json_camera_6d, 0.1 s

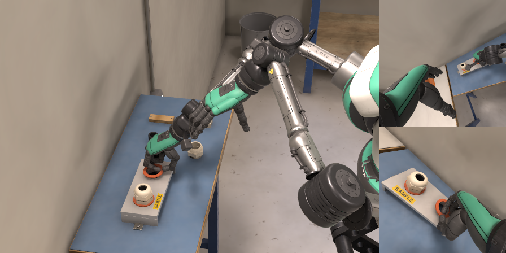R -82 128 1793, 3 79 61, -100 -2 8, 0, tips 17 35 106, 19 54 108, 6 45 64, -10 42 58, -22 42 52. L 71 3 1463, 3 79 61, 100 -3 -1, 96, tips 15 12 123, 21 -106 124, 4 -106 125, -13 -107 122, -28 -104 102. Camera 1243, -3 -79 -61
{"right": {"position": [-0.082, 0.128, 1.793], "rotation": [-0.080, 0.606, -0.791, -0.996, -0.022, 0.084], "gripper": 0.000, "thumb": [0.017, 0.035, 0.106], "index": [0.019, 0.054, 0.108], "middle": [0.006, 0.045, 0.064], "ring": [-0.010, 0.042, 0.058], "little": [-0.022, 0.042, 0.052]}, "left": {"position": [0.071, 0.003, 1.463], "rotation": [-0.006, -0.611, 0.791, 1.000, -0.025, -0.012], "gripper": 0.096, "thumb": [0.015, 0.012, 0.123], "index": [0.021, -0.106, 0.124], "middle": [0.004, -0.106, 0.125], "ring": [-0.013, -0.107, 0.122], "little": [-0.028, -0.104, 0.102]}}

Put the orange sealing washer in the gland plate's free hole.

{"right": {"position": [-0.081, 0.132, 1.797], "rotation": [-0.081, 0.606, -0.791, -0.996, -0.023, 0.084], "gripper": 0.000, "thumb": [0.018, 0.038, 0.104], "index": [0.020, 0.050, 0.106], "middle": [0.006, 0.045, 0.064], "ring": [-0.010, 0.041, 0.058], "little": [-0.021, 0.041, 0.052]}, "left": {"position": [0.071, 0.003, 1.463], "rotation": [-0.005, -0.612, 0.791, 1.000, -0.025, -0.013], "gripper": 0.096, "thumb": [0.015, 0.012, 0.123], "index": [0.021, -0.106, 0.124], "middle": [0.004, -0.106, 0.125], "ring": [-0.013, -0.107, 0.122], "little": [-0.028, -0.104, 0.102]}}
